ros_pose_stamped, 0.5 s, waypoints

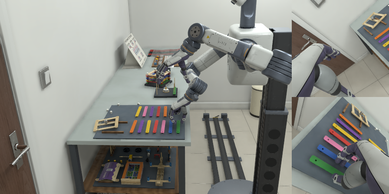R 385 131 49, 0 1 -100, 100 7 0, 24, tips 15 27 124, 24 66 125, 7 66 125, -10 41 66, -21 39 60. L 374 388 368, 0 0 -100, -100 0 0, 96, tips 15 12 123, 21 -106 124, 4 -106 125, -13 -107 122, -28 -104 102. Base. Camera 236 1556 761, 20 -91 -37, -98 -20 -6
right_pose: {position: {x: 0.3849, y: 0.1305, z: 0.0488}, orientation: {x: -0.681, y: -0.732, z: -0.002, w: 0.002}}
right_gripper: {position: 0.0237}
right_thumb: {thumb_x: 0.0148, thumb_y: 0.0275, thumb_z: 0.1243}
right_index: {index_x: 0.0237, index_y: 0.0664, index_z: 0.1253}
right_middle: {middle_x: 0.0068, middle_y: 0.0659, middle_z: 0.1253}
right_ring: {ring_x: -0.0098, ring_y: 0.0407, ring_z: 0.0658}
right_little: {little_x: -0.0214, little_y: 0.0392, little_z: 0.0596}
left_pose: {position: {x: 0.3740, y: 0.3884, z: 0.3676}, orientation: {x: 0.707, y: -0.707, z: 0.000, w: 0.000}}
left_gripper: {position: 0.0960}
left_thumb: {thumb_x: 0.0151, thumb_y: 0.0120, thumb_z: 0.1231}
left_index: {index_x: 0.0211, index_y: -0.1057, index_z: 0.1242}
left_middle: {middle_x: 0.0040, middle_y: -0.1062, middle_z: 0.1253}
left_ring: {ring_x: -0.0125, ring_y: -0.1069, ring_z: 0.1215}
left_little: {little_x: -0.0281, little_y: -0.1044, little_z: 0.1022}
base: {forward: 0.0000, left: 0.0000, turn_left: 0.000}

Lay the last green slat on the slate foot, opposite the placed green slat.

right_pose: {position: {x: 0.3841, y: 0.1301, z: 0.0219}, orientation: {x: -0.681, y: -0.732, z: -0.001, w: 0.002}}
right_gripper: {position: 0.0236}
right_thumb: {thumb_x: 0.0149, thumb_y: 0.0274, thumb_z: 0.1243}
right_index: {index_x: 0.0236, index_y: 0.0665, index_z: 0.1253}
right_middle: {middle_x: 0.0068, middle_y: 0.0660, middle_z: 0.1253}
right_little: {little_x: -0.0212, little_y: 0.0393, little_z: 0.0597}
left_pose: {position: {x: 0.3740, y: 0.3881, z: 0.3677}, orientation: {x: 0.707, y: -0.707, z: 0.000, w: 0.000}}
base: {forward: 0.0000, left: 0.0001, turn_left: 0.000}
